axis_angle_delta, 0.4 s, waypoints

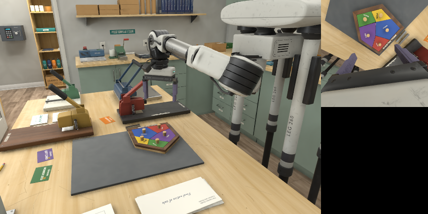R 574 -110 185, 1 0 -100, 72 -70 1, 110. Base. Camera 912 679 477, -37 -86 -36, -92 40 -2

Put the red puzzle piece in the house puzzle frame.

position: 0.1 0.4 0.7; rotation: 0.91 0.41 0.07 0.3
base: 0.0 0.0 0.0
